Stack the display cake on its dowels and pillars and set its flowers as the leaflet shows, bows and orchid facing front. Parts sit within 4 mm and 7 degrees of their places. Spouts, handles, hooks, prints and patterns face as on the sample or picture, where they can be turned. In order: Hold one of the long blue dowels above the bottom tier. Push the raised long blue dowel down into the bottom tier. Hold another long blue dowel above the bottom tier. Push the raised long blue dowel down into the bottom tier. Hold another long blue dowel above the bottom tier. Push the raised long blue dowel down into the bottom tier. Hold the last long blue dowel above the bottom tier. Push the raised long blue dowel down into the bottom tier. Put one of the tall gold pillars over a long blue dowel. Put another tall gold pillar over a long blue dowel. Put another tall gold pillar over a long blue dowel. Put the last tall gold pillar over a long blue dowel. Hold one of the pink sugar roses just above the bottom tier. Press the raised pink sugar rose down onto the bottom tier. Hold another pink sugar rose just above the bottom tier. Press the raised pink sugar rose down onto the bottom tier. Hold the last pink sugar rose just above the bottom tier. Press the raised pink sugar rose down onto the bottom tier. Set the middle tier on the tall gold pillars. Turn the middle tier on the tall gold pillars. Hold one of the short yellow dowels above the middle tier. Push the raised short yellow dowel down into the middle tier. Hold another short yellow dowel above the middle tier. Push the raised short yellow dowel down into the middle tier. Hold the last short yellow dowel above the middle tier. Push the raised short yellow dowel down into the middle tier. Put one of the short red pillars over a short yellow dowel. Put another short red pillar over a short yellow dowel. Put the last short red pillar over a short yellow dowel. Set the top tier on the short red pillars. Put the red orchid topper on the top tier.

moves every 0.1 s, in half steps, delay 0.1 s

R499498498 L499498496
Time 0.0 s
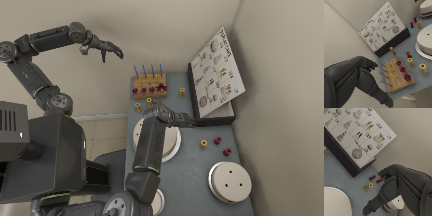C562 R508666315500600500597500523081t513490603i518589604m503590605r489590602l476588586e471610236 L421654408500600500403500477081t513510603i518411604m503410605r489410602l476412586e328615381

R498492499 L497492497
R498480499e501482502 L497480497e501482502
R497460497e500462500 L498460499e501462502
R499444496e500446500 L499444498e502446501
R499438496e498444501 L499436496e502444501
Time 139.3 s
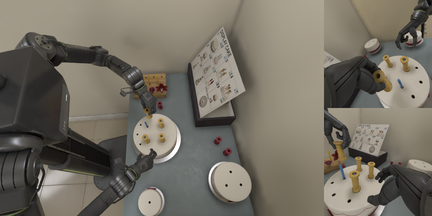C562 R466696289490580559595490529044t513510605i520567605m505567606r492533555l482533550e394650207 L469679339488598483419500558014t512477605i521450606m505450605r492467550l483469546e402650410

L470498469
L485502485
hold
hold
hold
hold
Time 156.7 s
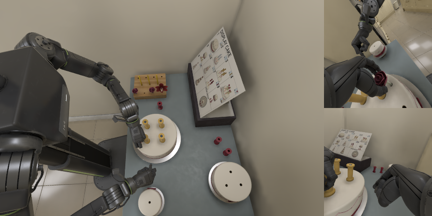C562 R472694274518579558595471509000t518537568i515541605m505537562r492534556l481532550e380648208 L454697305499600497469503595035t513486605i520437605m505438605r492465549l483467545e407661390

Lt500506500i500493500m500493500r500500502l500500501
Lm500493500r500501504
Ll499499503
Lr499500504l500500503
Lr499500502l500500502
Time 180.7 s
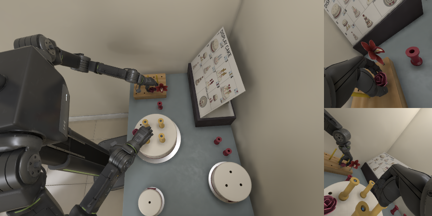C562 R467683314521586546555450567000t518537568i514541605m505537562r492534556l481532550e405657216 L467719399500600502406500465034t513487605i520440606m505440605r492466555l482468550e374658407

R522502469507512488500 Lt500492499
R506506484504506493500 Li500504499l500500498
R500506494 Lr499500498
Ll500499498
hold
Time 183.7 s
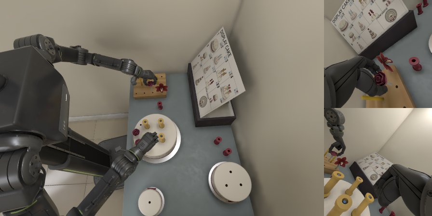C562 R476682307535580549555440558000t518537568i514541605m505537562r492534556l481532550e401657215 L467700399500600502403501477032t513485605i521440605m505440605r491465550l483468546e372652415

L491484440499540502500
L489506426501542502500
L485510419500544500500
L483504419500546500500
L482494422498546501500
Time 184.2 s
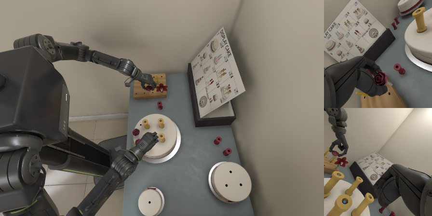C562 R476682307535580549555440558000t518537568i514541605m505537562r492534556l481532550e401657215 L465697385500600502400500508032t513485605i521440605m505440605r491465550l483468546e374648418

L481488424498546501500
L482484428498546501500
L480482431500546500500
L480480431500546500500
L480478431498546501500
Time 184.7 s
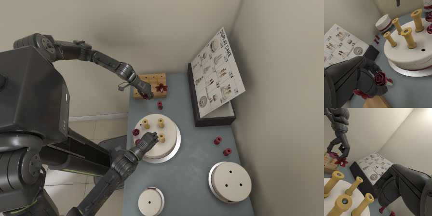C562 R476682307535580549555440558000t518537568i514541605m505537562r492534556l481532550e401657215 L462695370500600502409499541032t513485605i521440605m505440605r491465550l483468546e378647419

L480476429498546501500
L479474427498546501500
L476474424500546500500
L476474422500546500500
L474476416500546500500
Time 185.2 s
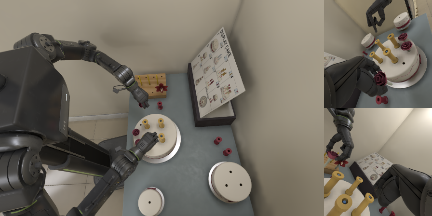C562 R476682307535580549555440558000t518537568i514541605m505537562r492534556l481532550e401657215 L458690354501600502428499570032t513485605i521440605m505440605r491465550l483468546e384647418

L475480411498544501500
L475490411498542501500
L476506422498538501500
L483526447500532500500
L490538474500524500500
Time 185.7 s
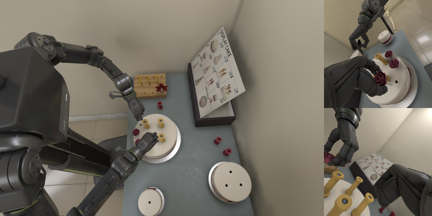C562 R476682307535580549555440558000t518537568i514541605m505537562r492534556l481532550e401657215 L453688336501600501453499588032t513485605i521440605m505440605r491465550l483468546e394651412

L496532493500514500500
hold
hold
L498500501
hold
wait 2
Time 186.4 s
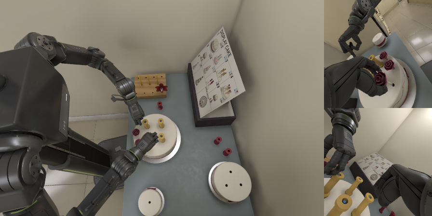C562 R476682307535580549555440558000t518537567i514541605m505537562r492534556l481532550e401657215 L452693334502600501461499592032t513485605i521440605m505440605r491465550l483468546e395653410

L499510498
L501518498
L501524498
L499522498
L498516501501500498500
hold
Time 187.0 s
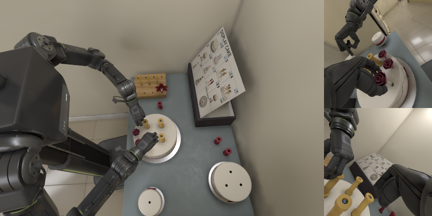C562 R476682307535580549555440558000t518537567i514541605m505537562r492534556l481532550e401657215 L453696334502600501461499592032t513485605i521440605m505440605r491465550l483468546e395653409

hold
L498502501
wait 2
Lt500497500i500502500m500502500
Lt500501500i500500501m500501500
Li500499500m500499500
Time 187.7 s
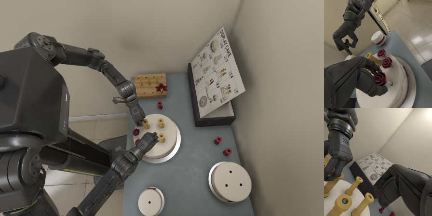C562 R476682307535580549555440558000t518537568i514541605m505537562r492534556l481532550e401657215 L453697334502600502461499592032t513485605i521440605m505440605r491465550l483468546e394654409

Lt500501500i500498500m500498500
Lt500502500i500497500m500497500
Lt500503500i500497500m500497500
Lt500507500i500492500m500492500r500500502l500500501
Lt500505500
Lt500503500i499494500l500500501
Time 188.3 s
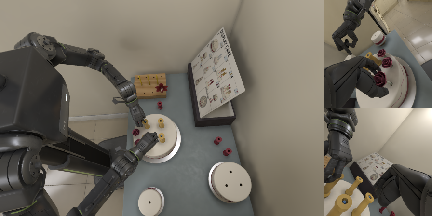C562 R476682307535580549555440558000t518537568i514541605m505537562r492534556l481532550e401657215 L453698334502600502461499592045t513491605i521433606m505433605r491465551l482468546e394654409

Lm500498500r500500502l500500501
R501486504 L498488501l500500501
R505464509498502501500 L498470501r500500502l500500501
R513434523496502501500 L499454502498498501500l500500501
R524410541493504504500 L501448504497496503500
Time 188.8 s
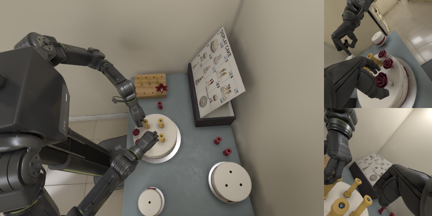C562 R476678308536580548556441558000t518537568i514541605m505537562r492534556l481532550e401657215 L453695334502600502461499592050t513493605i520429606m505430605r491465554l482468548e395653410

R535394559491504505500 L510446522493488504500r500501501l501500501
R543390571490504507500 L524448549490476507500l501499501
R546392581490504507500 L535456573486466508500
R543398586490504507500 L542466584484462509500r500500501
R522422583490504507500 L544474583482460509500l500500501
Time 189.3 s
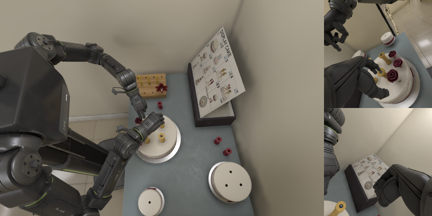C562 R485657322533585541560447560000t518537568i514541605m505537562r492534556l481532550e416664231 L457684342498600495448504585050t513493605i520429606m505430605r492466555l483467549e394649415

R488462574490504507500 L545474577482460511500
R453512555490506507500 L544472569482458511500
R424556534490506507500 L545468562484458511500
R411584515490506507500 L546464560484458509500
R405598502490504507500 L550460559484458509500
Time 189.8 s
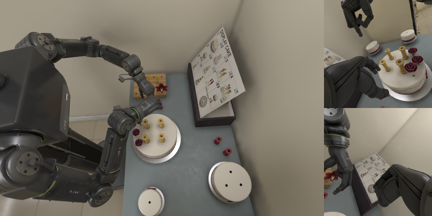C562 R479655335530590533565456562000t518537567i514541605m505537562r492534556l481532550e424667250 L467678358494598480424508565050t513493605i520429606m505430605r492466556l482468550e390644421

R406602498490504507500 L555456561482460509500
R407604495490504507500 L560454566482460511500
R411602494490504507500 L557458561486464510500
R417598494491504507500 L545470548490472507500
R434584494493502506500 L527482530493482504500
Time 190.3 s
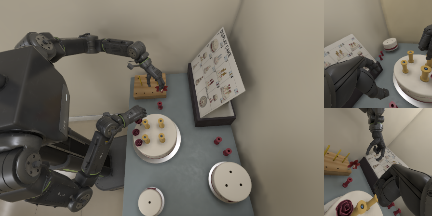C562 R459678334526593525569464563000t518537567i514541605m505537562r492534556l481532550e402670245 L479669371494594467408508539050t513493605i520429606m505430605r492466556l482468550e392640423

R457568496495502504500 L512492513
R478546496
hold
hold
L499498496
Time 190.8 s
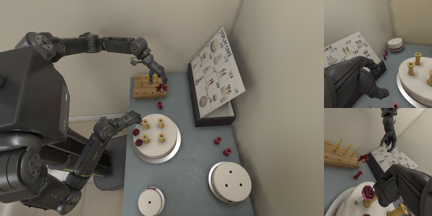C562 R452689333525594522571467563000t518537567i514541605m505537562r492534556l481532550e391669243 L482668374495593464406508533050t513493605i520429606m505430605r492466556l482468550e393640423

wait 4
L499498496
hold
hold
R498512499
R497526497
R497536497
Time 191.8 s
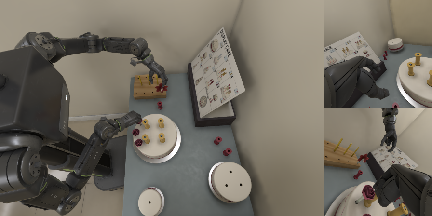C562 R452690333525594522571467563000t518537568i514541605m505537562r492534556l481532550e391669243 L482668374495593464406508534050t513493605i520429606m505430605r492466556l482468550e393640423

R499538498
R499536498
R499534498i500499500
R499532498
R499528498i500498499
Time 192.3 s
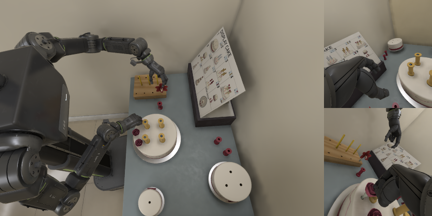C562 R452698333525594522571467563000t518537568i514541605m505537562r492534556l481532550e390669242 L482668374495593464406508534050t513493605i520429606m505430605r492466556l482468550e393640423

R499520498
hold
R499510496499500502500i500499500
hold
hold
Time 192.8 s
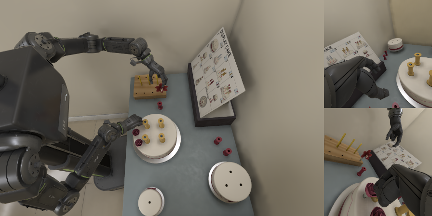C562 R452699333525594522571467563000t518537568i514540605m505537562r492534556l481532550e390669242 L482668374495593464406508534050t513493605i520429606m505430605r492466556l482468550e393640423

Ri500499500
R499508498i500499500
R499492498
R499472498
R501454498501500502500
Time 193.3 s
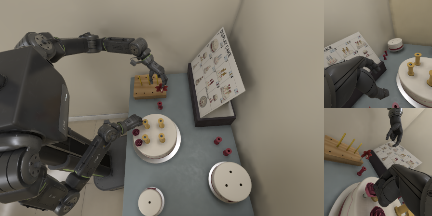C562 R452699333524595522571468563000t518537568i514541605m505537562r492534556l481532550e390669242 L482668374495593464406508534050t513493605i520429606m505430605r492466556l482468550e393640423

R505444496503502503500
R531444485511508509500
R560448477519512515500
R586456472527516521500
R597464475530518527500
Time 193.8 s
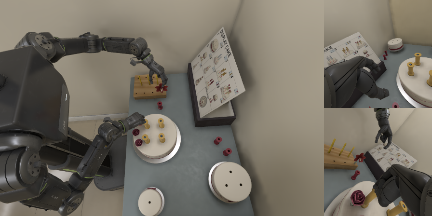C562 R458688331519594527576468557000t518537568i514540605m505537562r492534556l481532550e394669242 L482668374495593464406508534050t513493605i520429606m505430605r492466556l482468550e393640423

R601462484530520527500
R600458493530520527500
R588456502525516522500
R570460505519512515500
R543474504511506509500
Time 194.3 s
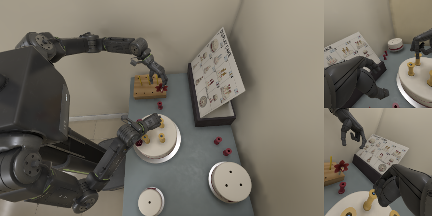C562 R479680330506589545588474540000t518537568i514540605m505537562r492534556l481532550e409670245 L482668374495593464406508534050t513493605i520429606m505430605r492466556l482468550e393640423

R519488501
hold
hold
hold
Lt500499500
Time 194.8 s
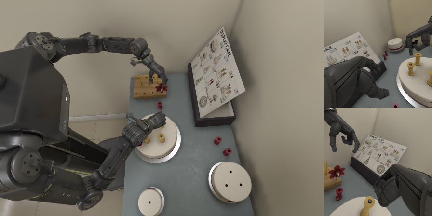C562 R483677331504588548589475538000t518537568i514540605m505537562r492534556l481532550e414670247 L482668374495593464406508534050t513493605i520429606m505430605r492466556l482468550e393640423

Lt513494501i501492499m500496501r500501501
Lt536474494i501476494m500483501r500500514l500501503
Lt545454481i502461484m500461495r497478540l497493524
Lt530441466i502464481m499455486r494434538l490465537
Lt499444463i501476483m499466484r494418512l481437520
Lt488464475i500489490r497437486l487440499
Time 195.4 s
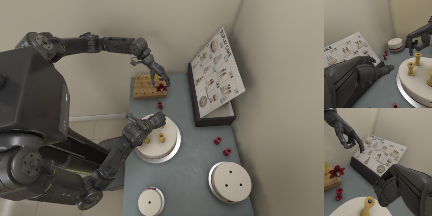C562 R483677331504588548589475538000t518537568i514540605m505537562r492534556l481532550e413670247 L482668374495593464406508534045t561450588i522392592m505392602r488443598l479460577e393640423

Li500495495m499491492l495466488
Lt494494495m499494494r500490491l500489492
Ri500501500 Lt495498499i500499499l501496495
Rt506506503i499510503m500500505r500500501 Lt497499500m500498498l501496496
Rt517517507i499539502m499509527r500500515l500500505 Ll500497496
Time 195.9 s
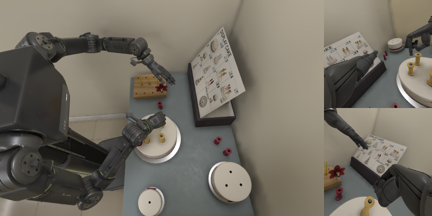C562 R483677331504588548589475538000t518537568i514540604m505537562r492534556l481532550e413670247 L482668374495593464406508534025t548413562i522380582m503372586r485378582l466400575e393640423

Rt525529505i503563490m498545543r497519538l497507525 Lr500500499
Rt524535497i508565475m499582523r495562539l489537537 Lr500499499
Rt513535486i507540477m500581494r494584510l483564519 Lr500500499
Rt504523486i506517486r497566487l487558498
Rt498511491i503506494l495534485 Lr500501501l500500501
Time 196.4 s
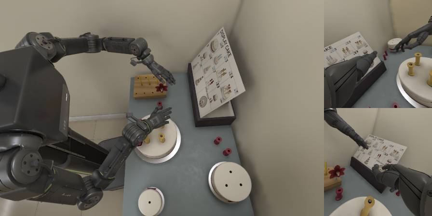C562 R483677331504588548589475538025t550576570i520614588m503613600r486590601l470566588e413670247 L482668374495593464406508534025t547413563i522380582m503371586r485378581l466397571e393640423

Rt496503498i502503496m500503497r500509491l501513490
Rm500501498
Rt498500502i500501499l501503497 B502500493
Rt499500501m500500499 B504501481
Rm500499500 Ll500500499 B508502466
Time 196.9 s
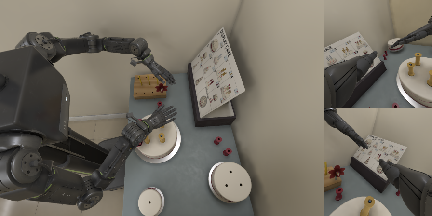C562 R483677330504588548589475537024t547587563i523620581m504627588r485621582l467602572e413670247 L482668373495593464406508534025t547413563i522380582m503371586r485378582l466397572e394640423

Rt500501499m500503497 B511503453
B514504442
B516505433
Rm500500499 B518505427
Rt501500500m500500499 Ll500500501 B518504423
